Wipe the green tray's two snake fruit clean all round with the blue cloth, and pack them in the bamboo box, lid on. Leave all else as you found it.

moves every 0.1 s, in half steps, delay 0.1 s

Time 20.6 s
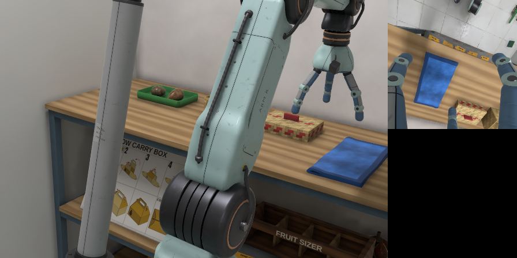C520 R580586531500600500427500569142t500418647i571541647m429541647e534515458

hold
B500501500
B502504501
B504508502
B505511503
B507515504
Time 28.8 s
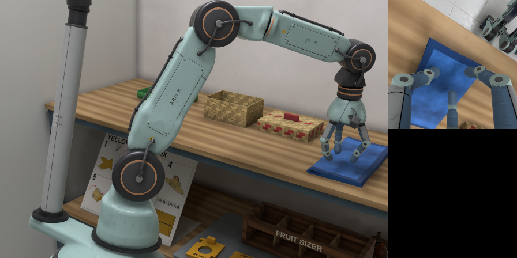C520 R597623542500600500418500557050t500467647i529516647m471517647e513541532

R504540502500500498500
R500528502
R498516500
R500508500
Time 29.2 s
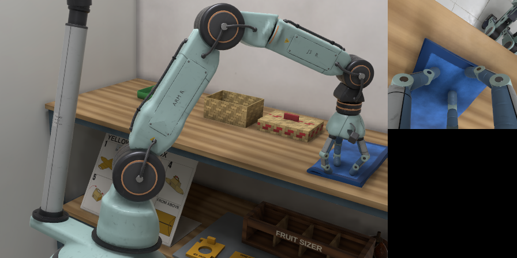C520 R597630542501600500418501557050t500467647i529516646m472516646e514542532

hold
hold
R486510512500512500500
R474510524500526500500
R464510532500534502500
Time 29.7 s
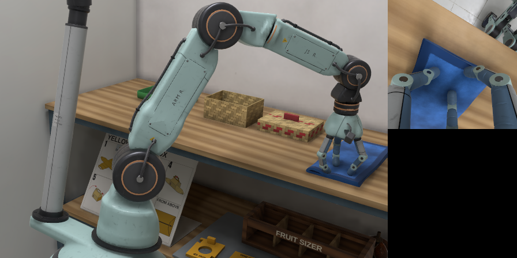C520 R595630545501600500423501564048t500466647i528514646m472515646e512541533

R460510536502536502500i501504502m499502501
R456510536502538500500t500501499m498503501
R454510536500538502500i502505502
R452510536500538502500i503506502
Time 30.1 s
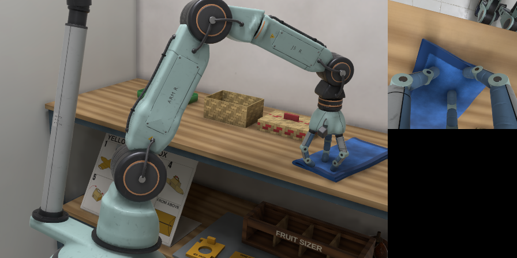C520 R586630552501600500444501583047t500467646i526513646m472515646e506538534

R452510538502538502500t500501500i504507502m498503501
R450510538502538502500i505507503m499504502
R448510538500540502500i506507503
R446510540500540502500i507507503
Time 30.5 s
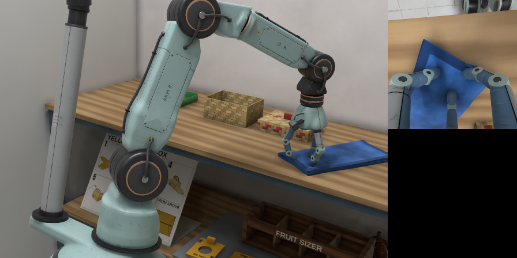C520 R576630560501600500470501595048t500467646i525515646m471516647e498536534

R446510540500538502500t500501501i508507503
R444512540500538502500
R442512542500538502500i508507503
R440512544500538502500i509507502m501503500
